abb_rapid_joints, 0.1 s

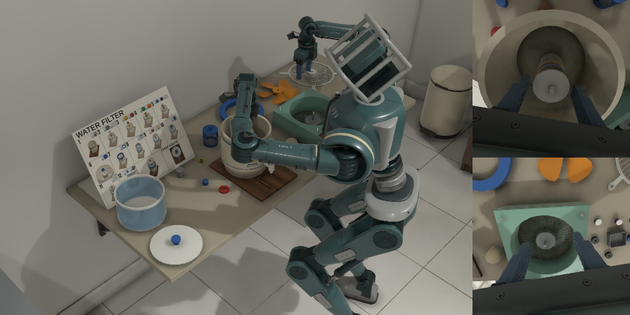R joints 106 87 -88 118 -81 105 -132, 339 -398 928, 0 0 -100, -26 -97 0, 64. L joints 93 16 -82 91 93 -98 76, 446 11 901, 0 -1 -100, 0 -100 1, 64. Torso joints 269. Base. Camera -133 1730 2297, 26 -72 -64, -94 -34 0
T_ROB_R: MoveAbsJ [106.2,86.8,-88.4,118.3,-80.6,105.1,-132.2], vmax, fine, tool0;
T_ROB_R: g_MoveTo 64.5;
T_ROB_L: MoveAbsJ [93.2,15.9,-82.3,91.2,93.3,-98.0,75.8], vmax, fine, tool0;
T_ROB_L: g_MoveTo 64.2;
Set_torso [268.7];
Set_base [0.0,0.0,0.0];

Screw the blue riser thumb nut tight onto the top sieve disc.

T_ROB_R: MoveAbsJ [105.4,85.4,-88.7,118.8,-80.7,103.9,-132.2], vmax, fine, tool0;
T_ROB_R: g_MoveTo 59.5;
T_ROB_L: MoveAbsJ [94.3,15.7,-81.4,90.6,94.3,-99.2,75.7], vmax, fine, tool0;
Set_base [0.0,0.2,0.0];
